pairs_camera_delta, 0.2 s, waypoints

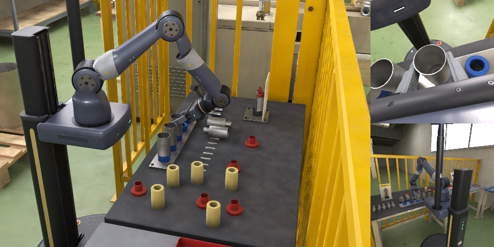R -34 -14 1812, -79 41 45, 27 -44 86, 48. Base. Camera 908, 0 -89 -45

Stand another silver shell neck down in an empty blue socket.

position x=+0 y=+0 z=+0 grip=+11 | base forward=+0 left=+0 turn_left=+0.0
